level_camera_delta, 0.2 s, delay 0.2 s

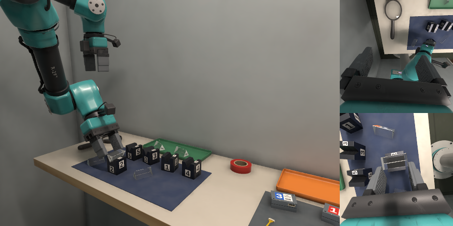R -179 255 628, 44 84 -32, -57 -1 -82, 49. L -267 19 831, 0 100 0, 68 0 -73, 94. Camera 316, 0 22 98, 100 0 0

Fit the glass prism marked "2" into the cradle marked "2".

R500508500500500500495 L500500500
